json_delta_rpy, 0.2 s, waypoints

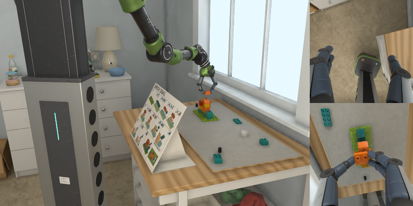R 585 -511 158, -17 -2 -99, -39 92 5, 26, tips 0 -21 144, 12 21 146, -12 22 146. L 475 221 281, 19 10 -98, 19 -98 -6, 126, tips 0 75 145, 12 -74 147, -12 -74 147. Base. Camera -1126 -646 634, 92 24 -30, 24 -97 -4

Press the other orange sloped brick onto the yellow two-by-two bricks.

{"right": {"position": {"x": 32.0, "y": 26.8, "z": -15.5}, "rotation": {"roll": 0.2, "pitch": -0.1, "yaw": 1.2}, "grip": 0.08, "thumb": {"thumb_x": 0.0, "thumb_y": 20.0, "thumb_z": -8.0}, "index": {"index_x": 0.0, "index_y": -19.7, "index_z": -7.0}, "middle": {"middle_x": 0.0, "middle_y": -18.0, "middle_z": -6.9}}, "left": {"position": {"x": 0.3, "y": 0.0, "z": 0.0}, "rotation": {"roll": -0.1, "pitch": 0.0, "yaw": 0.0}}, "base": {"forward": -0.4, "left": -0.4, "turn_left": 0.0}}
